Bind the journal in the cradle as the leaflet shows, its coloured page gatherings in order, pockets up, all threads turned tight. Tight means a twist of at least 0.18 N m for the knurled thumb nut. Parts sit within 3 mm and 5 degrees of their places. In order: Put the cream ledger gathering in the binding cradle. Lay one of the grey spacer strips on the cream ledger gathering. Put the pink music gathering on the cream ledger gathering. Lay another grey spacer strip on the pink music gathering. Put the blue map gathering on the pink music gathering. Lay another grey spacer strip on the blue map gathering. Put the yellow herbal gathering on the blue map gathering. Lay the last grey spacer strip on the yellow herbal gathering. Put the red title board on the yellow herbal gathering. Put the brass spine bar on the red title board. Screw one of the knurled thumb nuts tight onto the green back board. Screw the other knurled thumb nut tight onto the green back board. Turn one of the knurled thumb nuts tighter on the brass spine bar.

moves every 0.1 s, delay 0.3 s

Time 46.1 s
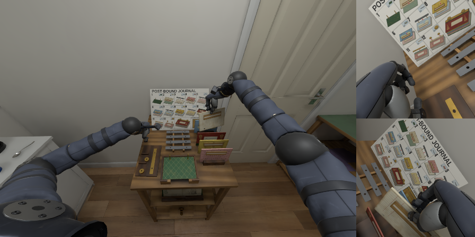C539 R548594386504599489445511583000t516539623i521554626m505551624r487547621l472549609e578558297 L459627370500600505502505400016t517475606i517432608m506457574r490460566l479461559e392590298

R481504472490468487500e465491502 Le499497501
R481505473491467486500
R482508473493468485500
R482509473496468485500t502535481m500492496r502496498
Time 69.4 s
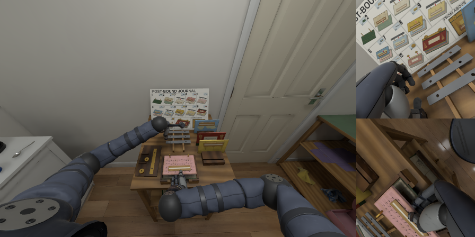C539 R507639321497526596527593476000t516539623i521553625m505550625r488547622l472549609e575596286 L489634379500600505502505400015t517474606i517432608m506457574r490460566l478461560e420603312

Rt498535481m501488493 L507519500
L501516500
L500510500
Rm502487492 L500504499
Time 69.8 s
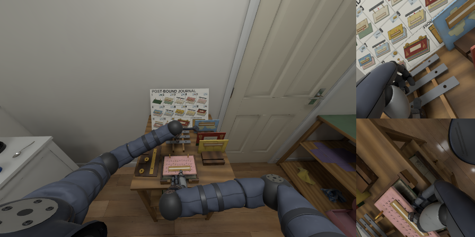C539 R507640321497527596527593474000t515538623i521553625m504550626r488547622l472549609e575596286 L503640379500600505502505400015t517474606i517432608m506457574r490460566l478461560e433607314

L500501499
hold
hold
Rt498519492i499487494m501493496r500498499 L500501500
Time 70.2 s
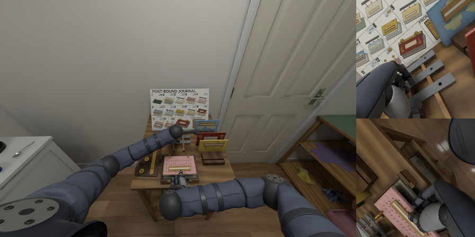C539 R507640321497527596527593474000t515538623i521553625m503550625r488547622l472549609e575596286 L504645379500600505502505400015t517474606i517432608m506457574r490460566l478461560e433609313

R500499499t499500500i500499500m500499500r500499500 L500503500
R500498499t500499500i500501500m500502500r500502500l500502500 L500506500
R500497499500500501500t500498500i501503500m500503500r500503500l500503500 L500508500
R500497497500501502500t500497499i500504499m500504499r500505500l500505500 L500509500
R500498495500502504500t499495500i500506500m500510500r500508500l500508500 L500509500500500499500
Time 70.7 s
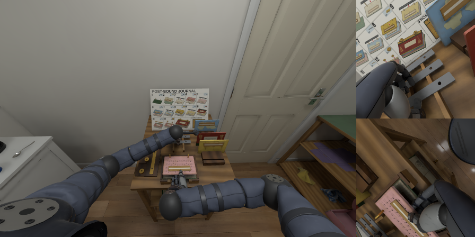C539 R507639321497527596527593475001t515537624i520555626m503550626r487547622l472549609e575596286 L503646379500600505502505400015t517474606i517432608m506457574r490460566l478461560e433609312

R500498492500504508500i500505500m500508500r500512501l500511500 L500508499
R500499489500505511500t500499501i500502500m501506500r500509500l500508500 L500507500
R500499487500506513500r500506500l500505500 L500505500
R500499487499507513500 L500503500
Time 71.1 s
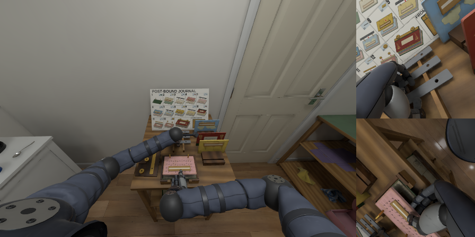C539 R507638319498527596522594474011t515533624i521560626m503558625r487553621l472556609e576597286 L503651379501600505502505400015t517474606i517432608m506457574r490460566l478461560e434610311

R500500489499505511500t500501500
R500500493500503507500
hold
R500500500500501501500
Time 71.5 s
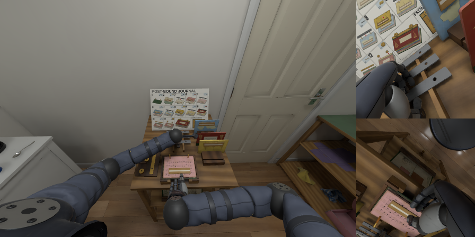C539 R507638314502528596501596472014t515532624i521561625m504561625r487561622l472563609e579601282 L503653379501600505502505400015t517474606i517432608m506457574r490460566l478461560e434611311

hold
hold
R505495499499504502500t500495500i500504500m500504500r500504500l500505500 Lt501496500i501505500
R511489499498511506500t500491500i500508500m500508500r500508500l500509500 Lt501495500i501506500
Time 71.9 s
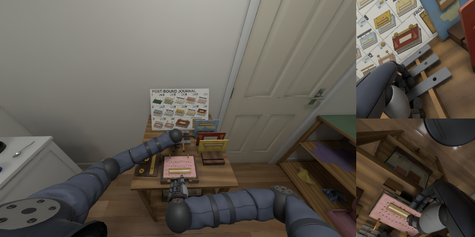C539 R507638313502528596496596472013t515533624i521561625m504561625r487562622l472563609e581603280 L503653379501600505502505400015t517474606i517432608m506457574r490460566l478461560e434611311

R519482500497520510500t500492500
R527475502497527514500 Li500506500
R534473504497532516500 Lt500502500i500502499
R539474506498534516500e516501492 Lt500500499i501503498m500500498r500500498l501500498
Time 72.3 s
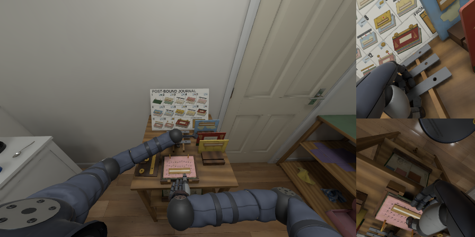C539 R511635312512531594487595471024t515527624i521566625m504567625r487567622l472569609e582603279 L503652379501600505502505400010t517471607i518436608m506457574r490460566l478461560e434611311

R542474508499535516500e523485501 Lm500500497r500500497
R542474510499535516500e530469508 Lt500496499i500503499m500500497l501500497
R540477517500534517500e533462507 L500498500i500503499m500500497r500500497
R537480525501534517500e532459505 L500496500t500497499m500500497r500500497l500500498
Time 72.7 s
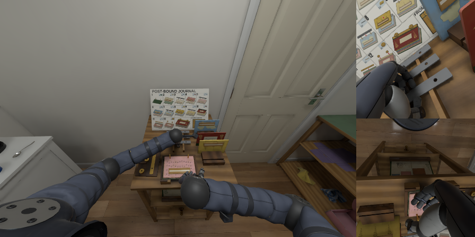C539 R528624314546542578452586482030t515524624i521569625m504569625r487569622l472572609e588605275 L503652379501600505502505400009t517472606i518438608m506457573r490460565l479461559e434611311

R533484535502534518500e526469500 L500491499m500500497l500499498
R530487543504534519500e515487496 L500486498m500500497r500499498l500499498
R529490546505534519500 L500482492
R529491547505533519500 L501479483e494496503
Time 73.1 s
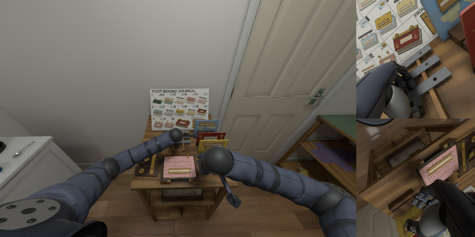C539 R546614322567557548430570514030t515524624i521569625m504569625r487569622l472572609e601590278 L503651379501600505502505400008t518470606i518438608m506457569r490460561l479461556e433611311

R528491549505532519500 L501479472
R525492549506532519500 L501480464i501504498m500499499r500499499l500499499
R517494550506531520500 L501482461
R509496552507530522500 L501484461
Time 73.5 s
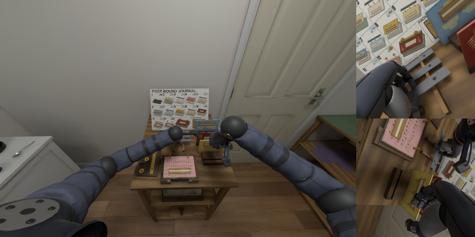C539 R559610341564575517431546555030t515524624i521569625m504569625r487569622l472572609e605586277 L504643374501600506502505400008t518470606i518438608m506457567r490459560l479460554e432609312

R504498553507529523500 L500489464
R501499553507529523500 L500495468e498503495
R500500551508528522500 L501498476
R500501547507526520500 L501500485
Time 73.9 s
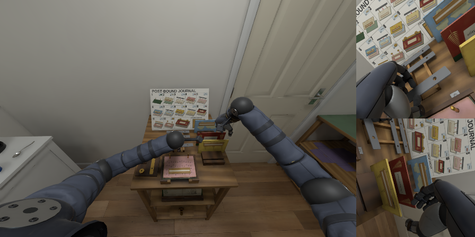C539 R565608363539592498455521587030t515524624i521569625m504569625r487569622l472572609e600586281 L504635357501600506502506400008t518469606i518438608m506456566r490458559l478459553e429611309

R500502535506519515500 L500500493
R500501523504512510500 L500500498
R499501511502506505500
hold
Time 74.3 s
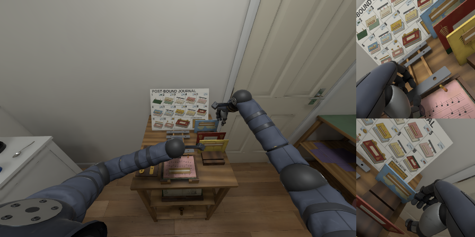C539 R565608384506600497490503599030t515524624i521569625m504569625r487569622l472572609e589584288 L504634348501600505502505400008t518469606i518438608m506456566r490458559l478459553e428612307

hold
hold
L500500500500501500500
L501501499501502501500
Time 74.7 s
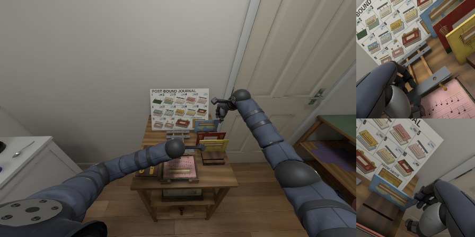C539 R564609388499600500497500600030t515524624i521569625m504569625r487569622l472572609e585583290 L504634348501600505502505400008t518469606i518438608m506456566r490458559l478459553e428613307

L501502497503502501500
L500502495505503501500
L500503496504503501500
L500504498502502500500
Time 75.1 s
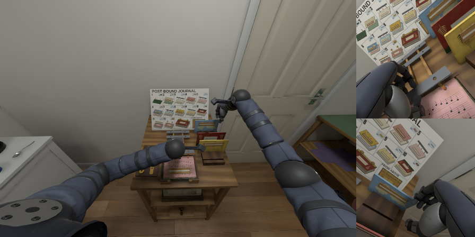C539 R564609388499600500497500600030t515524624i521569625m504569625r487569622l472572609e585583290 L504635347500600506500506400008t518469606i518438608m506456566r490458559l478459553e428612307

L500505499
L500505500501500500500
L500506500
L500506499
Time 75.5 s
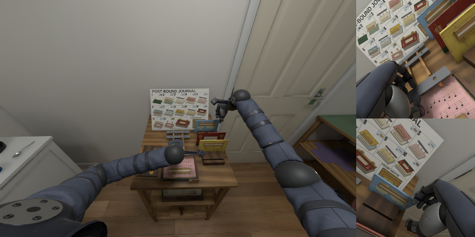C539 R564609388500600500497500600030t515524624i521569625m504569625r487569622l472572609e585583290 L504636346500599511497511401008t518469606i518438608m506456566r490458559l478459553e426613306

L500508499
L500510500
L500512500
L500512500
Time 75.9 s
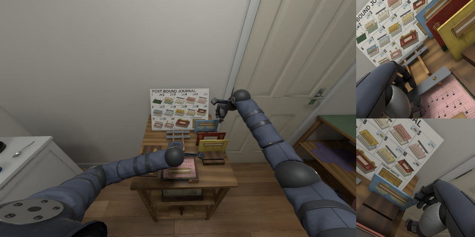C539 R564609388500600500497500600030t515524624i521569625m504569625r487569622l472572609e585583290 L504639346500599512497512401008t518469606i518438608m506456566r490458559l478459553e426614305

L500509500
L500506500
hold
hold
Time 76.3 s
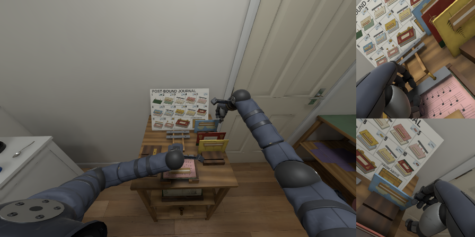C539 R564609388500600500497500600030t515524624i521569625m504569625r487569622l472572609e585583290 L504644346499599512497512401008t518469606i518438608m506456566r490458559l478459553e425615303

hold
Lt499500500i500502499
Lt500501500i500501500
Lt500502500i500498500
Lt500503500i500497500
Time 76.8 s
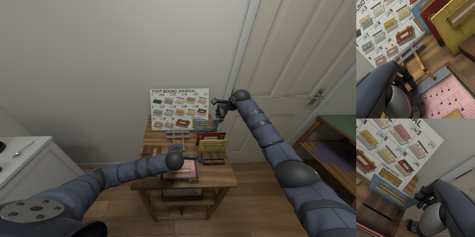C539 R564609388500600500497500600030t515524624i521569625m504569625r487569622l472572609e585583290 L504645346500599512497512401008t518469606i518438608m506456566r490458559l478459553e425615302

Lt500504500i500495500
Li499495500m500501504r500500502l500500502
Li499497499m500501505r500500503l500500503
Lt499500500m500500506r500500504l501502505
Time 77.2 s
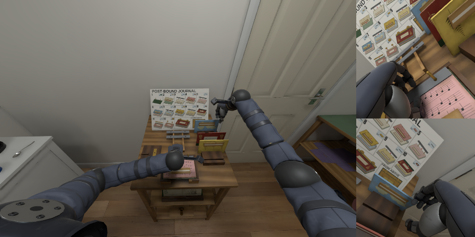C539 R564609388500600500497500600030t515524624i521569625m504569625r487569622l472572609e585583290 L504645346500599512497512401012t518472606i518435608m506456566r490458559l478459553e425615302

Lt499500500m500500505l501502503
L500499500r500500502l501501503
L500496500r500500502
L500492499l500500501
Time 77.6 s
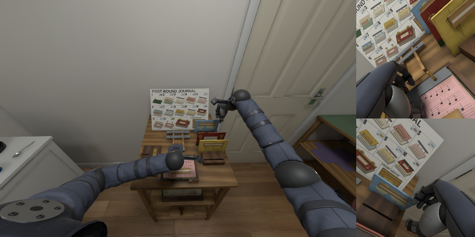C539 R564609388500600500497500600030t515524624i521569625m504569625r487569622l472572609e585583290 L504645346500599512497512401015t517474606i517432608m506456572r490459563l479460557e425615302

L500484500r500501501
L499474501r500501501e502492511
R499500501 L492469505499500500500e497488513
R497501503501499500500 L481470512499499500500e488485510
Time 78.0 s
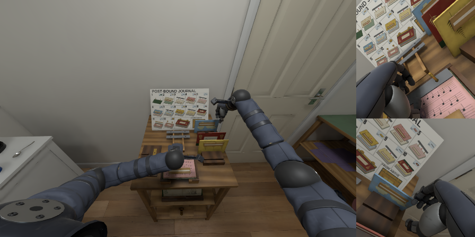C539 R564609388500600500497500600030t515524624i521569625m504569625r487569622l472572609e585583290 L504643346500599512497512401015t517474606i517432608m506457574r490459565l479461559e425615303

R492502508502498499500 L470476521499499500500
R486503514502497499500 L462485530498499500500
R481504520502495500500 L458493536498498500500
R478506523503494500500e478481512 L457498541498498500500
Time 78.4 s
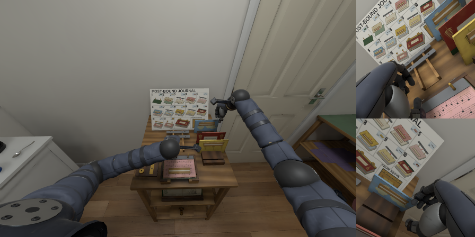C539 R563609389500600501496499600030t515524624i521569625m504569625r487569622l472572609e584583290 L499630350500599511498511401016t517474606i517432608m506457574r490460566l479461559e423610307

R478507522503494499500e478476512 L459500542498499500500
R482508520503495499500e474476511 L459500543499499500500
R487511515503497500500e476483508 L460500541499498499500
R492514509502498500500e482490504 L461501540
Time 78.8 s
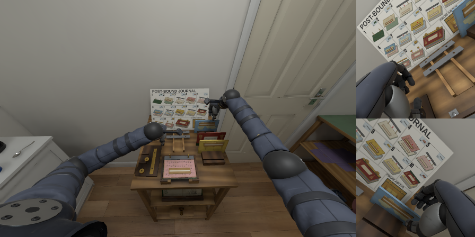C539 R555612398500600504489496599030t515524624i521569625m504569625r487569622l472572609e577577294 L481627366499600508500508400016t517474606i517432608m506457574r490460566l479461559e410602306

R497514504e489496502 L468501533499499500500
R500510502e494499500 L479500523
R501506500e498500500 L489499512
L496499504
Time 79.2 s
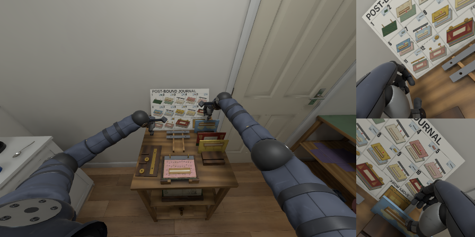C539 R550617404501600507484493598030t515524624i521569625m504569625r487569622l472572609e567569298 L463628384500600505502505400016t517474606i517432608m506457574r490460566l479461559e403595306

hold
L500501499
hold
L500500500
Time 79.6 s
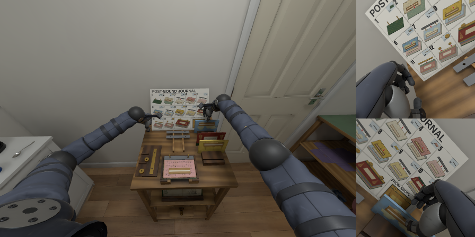C539 R550619404501600507484493598030t515524624i521569625m504569625r487569622l472572609e565569298 L459627389500600505502505400016t517474606i517432608m506457574r490460566l479461559e401593306

hold
Re496505500
hold
Re495504500
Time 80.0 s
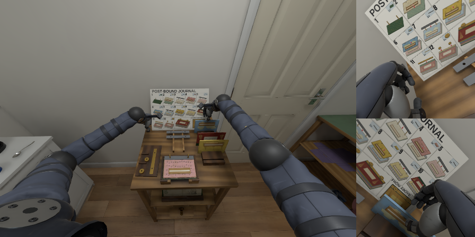C539 R550619404501600507484493598030t515524624i521569625m504569625r487569622l472572609e565569298 L459628389500600505502505400016t517474606i517432608m506457574r490460566l479461559e401593306

hold
Re493504499
hold
Re494503500
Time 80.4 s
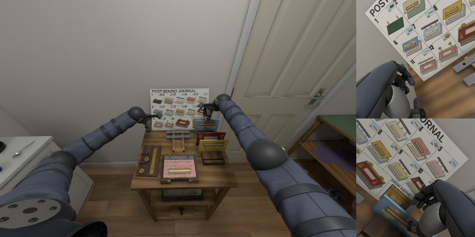C539 R550619404500600507484493598030t515524624i521569625m504569625r487569622l472572609e563570298 L459627389500600505502505400016t517474606i517432608m506457574r490460566l479461559e402593306

hold
Re493502500
R500501500t500505500i500495500m500495500r500495500l500495500
R499503500
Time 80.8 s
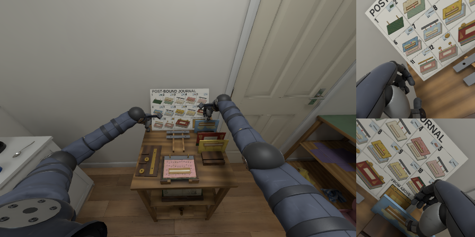C539 R550619404500600507484493598030t515524624i521569625m504569625r487569622l472572609e561572298 L459627389500600505502505400016t517474606i517432608m506457574r490460566l479461559e401593306

R501505501499500500500t500505500i500495500m500495500r500495500l500495500
R502509501t500504500i500495500m500495500r500495500l500495500
R501511499t500504500i500495500m500495500r500495500l500495500
R500512498t500504500i500494500m500495500r500494500l500495500
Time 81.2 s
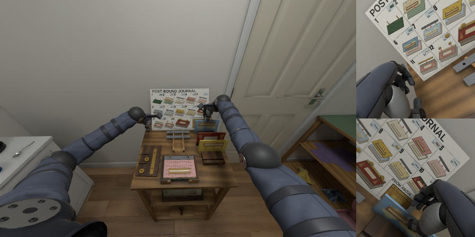C539 R550620404501600507484493598022t515528624i521565625m504565625r487565622l472568609e559572298 L459627389500600505502505400016t517474606i517432608m506457574r490460566l479461559e402593306

R499510498t500504500i500494500m500495500r500494500l500495500
R500506499t500504500i500494500m500495500r500494500l500495500e499500500
Rt500504500i500494500m500495500r500494500l500495500e499493501
Rt500505500i500494500m500495500r500495500l501495500
